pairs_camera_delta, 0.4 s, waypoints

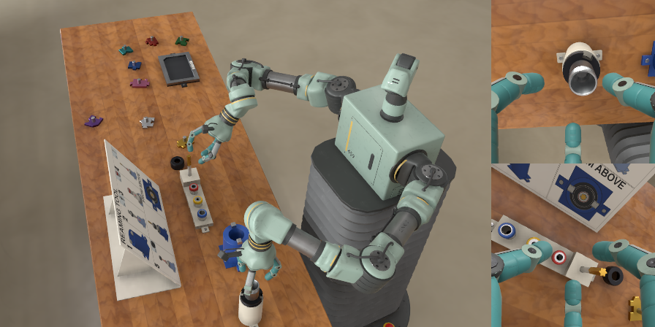R -149 -32 1852, -60 70 39, -32 -66 68, 45, tips 0 -31 146, 26 15 146, -26 15 146. L 20 302 1513, -10 72 69, -68 -56 48, 64, tips 0 40 147, 35 -20 147, -35 -20 147. Base. Camera 1510, 3 -70 -71

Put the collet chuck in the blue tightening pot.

R: position x=+1 y=-5 z=+9 rotation rx=+1.8 ry=+2.6 rz=+1.8 grip=+4 thumb thumb_x=+0 thumb_y=-1 thumb_z=+0 index index_x=+2 index_y=+1 index_z=+0 middle middle_x=-2 middle_y=+1 middle_z=+1 | L: position x=-3 y=-3 z=+15 rotation rx=+1.7 ry=+1.2 rz=-3.9 grip=-1 thumb thumb_x=+0 thumb_y=+0 thumb_z=+0 index index_x=+0 index_y=+0 index_z=+0 middle middle_x=+0 middle_y=+0 middle_z=+0 | base forward=+0 left=+0 turn_left=+0.0
